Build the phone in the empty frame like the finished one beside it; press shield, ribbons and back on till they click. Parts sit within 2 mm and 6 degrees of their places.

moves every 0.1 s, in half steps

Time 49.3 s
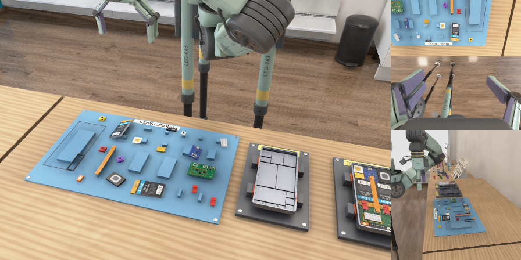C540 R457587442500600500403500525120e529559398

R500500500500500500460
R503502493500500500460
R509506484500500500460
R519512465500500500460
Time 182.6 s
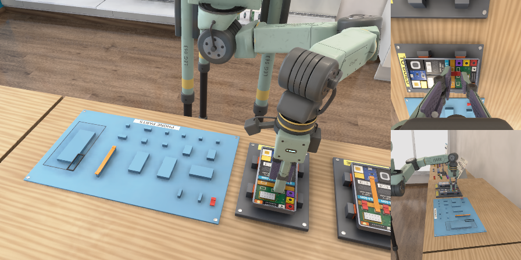C540 R543627360500600500475500403021e594583432

R510516498
R500512500
R498508500
hold
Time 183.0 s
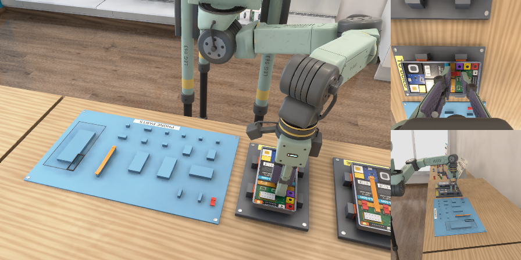C540 R543629360500600500475500403021e595585433

R500502500
hold
hold
hold
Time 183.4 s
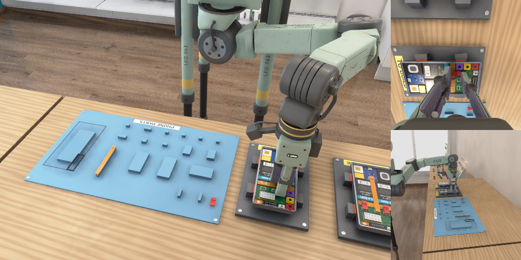C540 R544629360500600500475500403021e595585433

R500500500500500500505
hold
hold
hold
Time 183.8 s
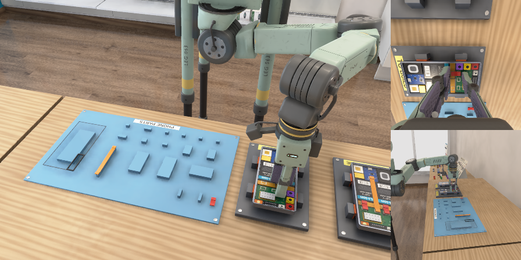C540 R544629360500600500475500403026e595585433

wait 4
R500494500
R500490500500500500474
R498490500
hold
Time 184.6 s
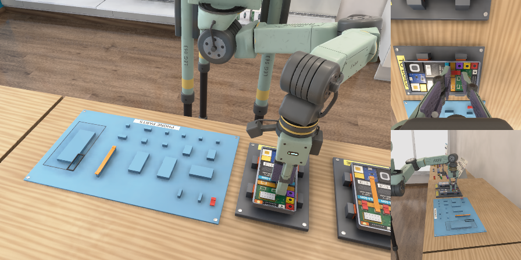C540 R543628360500600500475500403019e595584433

R498500500
R498502500
R498504500
R498508500
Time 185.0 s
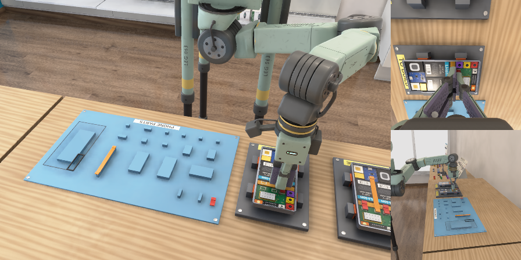C540 R543628360500600500475500403000e594584433

R500510500
R500510500
hold
hold
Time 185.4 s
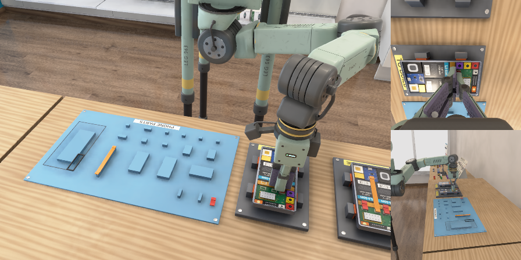C540 R543629360500600500475500403000e595585433

hold
R500508500
R500512500
R500516500
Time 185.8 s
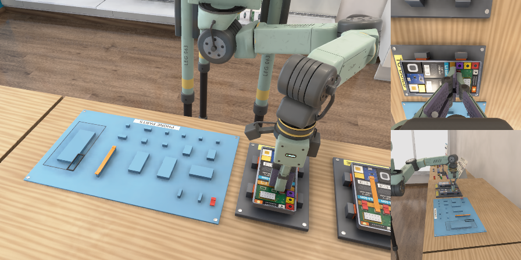C540 R543629360500600499475499403000e595585433

R500518500
R500516500502500502500
hold
R500512500
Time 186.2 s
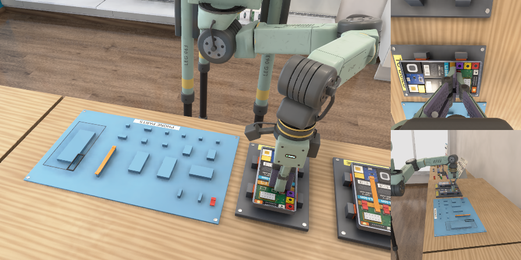C540 R543630360500600500475500403000e595585432

R500508500
R500504500
R500500500
hold
hold
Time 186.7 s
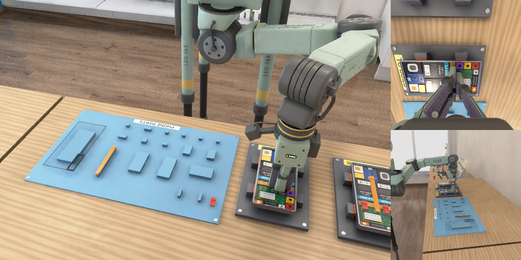C540 R543629360500600500475500403000e595585432

hold
R500490500
R494480499
R471474496
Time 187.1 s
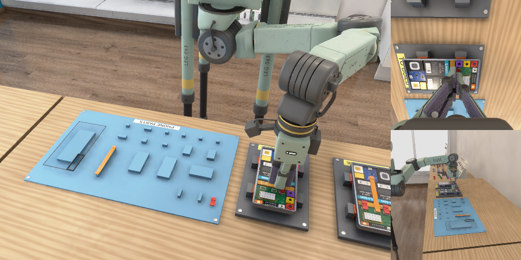C540 R542627360500600500475500403000e594584432

R443478494500498500528
R416486489
R397494487500496500500
R393502486500494500500
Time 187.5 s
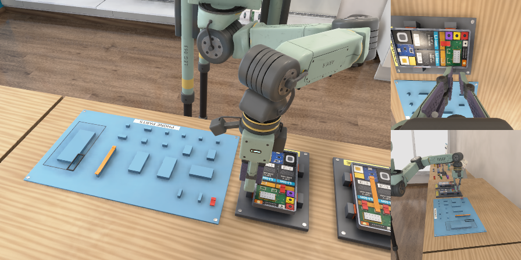C540 R524624358500600500477500403017e587580423

R403508486500494500500
R430522490
R460534496
R484532499
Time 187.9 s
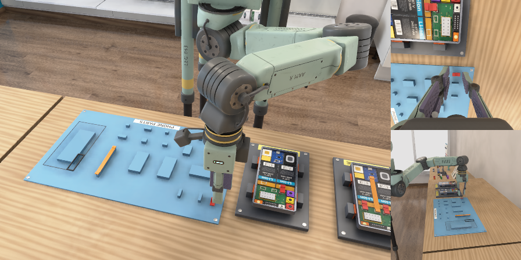C540 R511629356500600501479501402028e579580414

R496520499
R500510500
R502506500
hold
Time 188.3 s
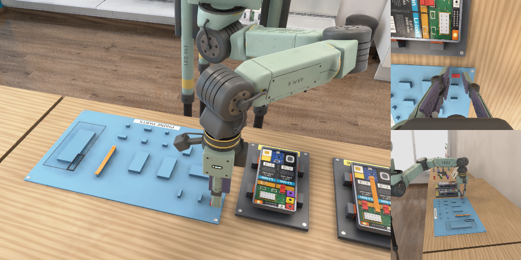C540 R511631356500600500479500402028e579581413

hold
hold
R500510500
R500518500
R500520500
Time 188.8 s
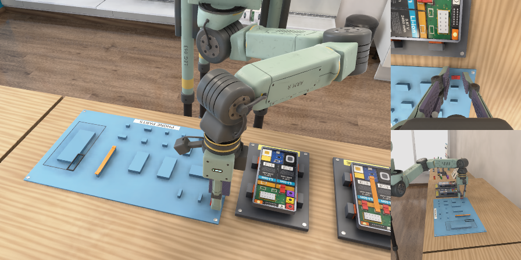C540 R511634356500600500479500402028e580582413

R500516500
R500510500
R500506500
hold
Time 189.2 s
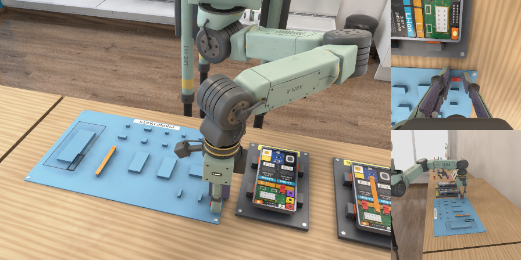C540 R511636356500600500479500402028e580584413

R500500500500500500491
hold
hold
hold
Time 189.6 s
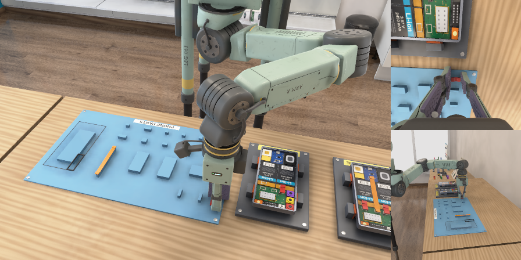C540 R511636356500600500479500402021e580584413

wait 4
R500494500
R500486500
R504464501
R513448503500502500500
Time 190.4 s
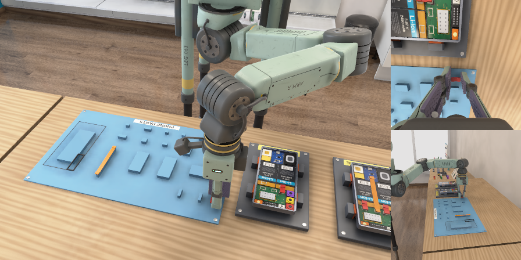C540 R511632356500600500479500402021e580582413

R547448510
R581466518500504500500
R598482520500504500500
R594496521500506500500
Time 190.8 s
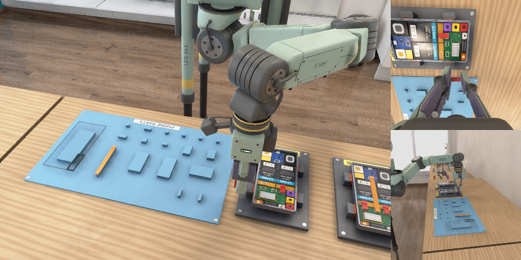C540 R525624359500600500477500403021e587580423

R575510517
R555516511
R528518506
R509516502
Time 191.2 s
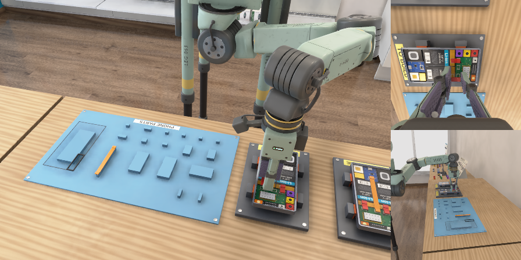C540 R537627362500600500475500403021e593583431

R500512500
R500508498
hold
R500502500
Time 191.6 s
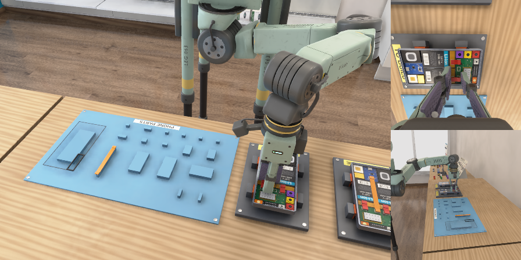C540 R537629362500600500475500403021e593584431

hold
hold
hold
R500500500500500500505
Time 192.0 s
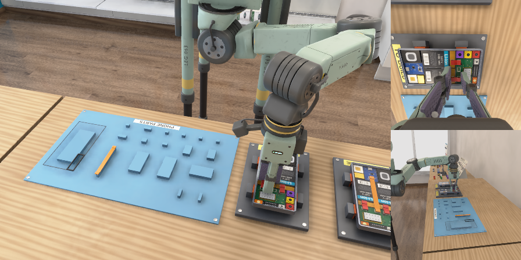C540 R537629362500600500475500403021e593584431

hold
hold
hold
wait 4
R500496500
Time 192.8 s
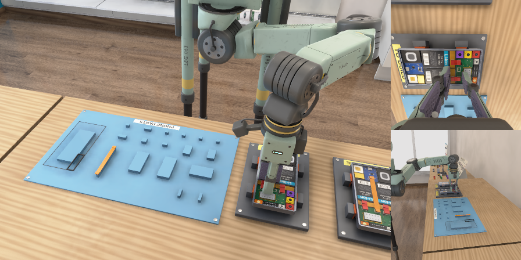C540 R537629362500600500475500403026e593584431

R500492500500500500474
hold
R500498498
hold
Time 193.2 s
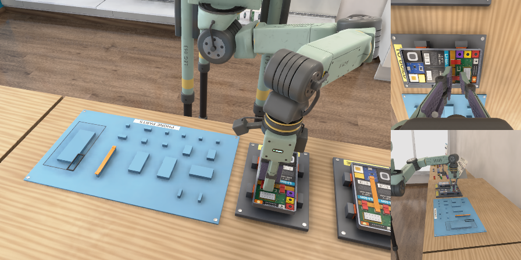C540 R537628362500600500475500403012e593583431

R502500498
R500504500
R500508500
R500510500
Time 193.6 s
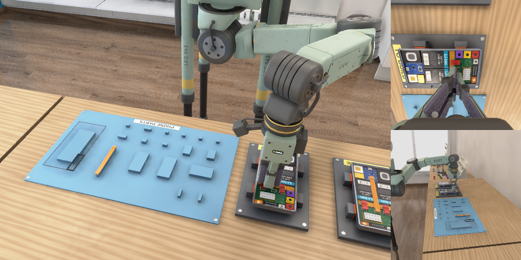C540 R537628361500600500475500403000e593584431

R500508500
hold
hold
hold
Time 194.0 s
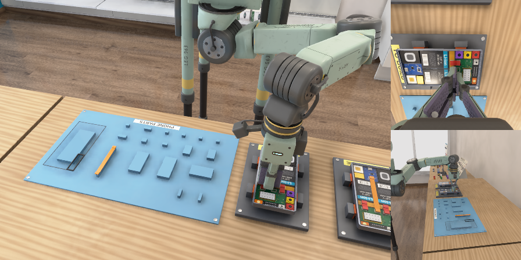C540 R537629361500600500475500403000e593584431

R500508500
R500512500
R500514500
R500518500
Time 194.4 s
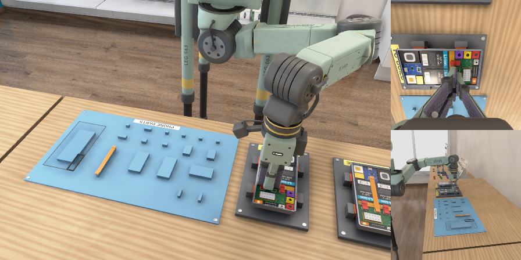C540 R537629361500600500475500403000e593584431

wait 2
R500512500
R500508500
R500504500
R500500500
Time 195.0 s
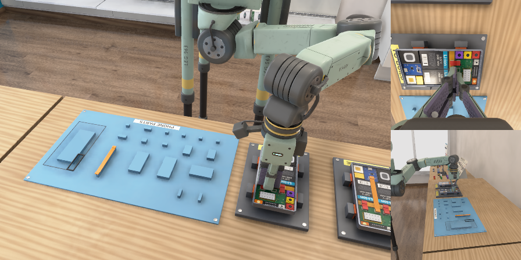C540 R537629361500600500475500403000e593584431

hold
hold
hold
R500490500
R494480501
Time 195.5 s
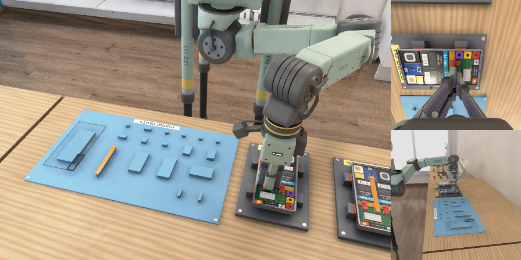C540 R537629361500600500475500403000e593584431

R469474509
R442476514500500500540
R413484523500502500540
R396494528500500500540
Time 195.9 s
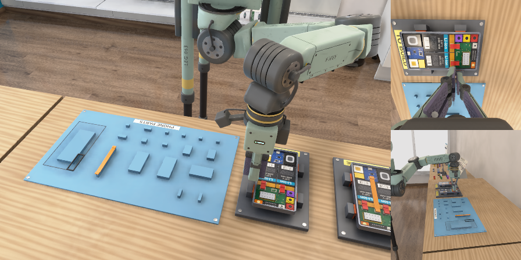C540 R526624364500600500475500403004e590580427

R386500530500500500540
R388502530500500500540
R386502530500500502540
R386500530500500502540
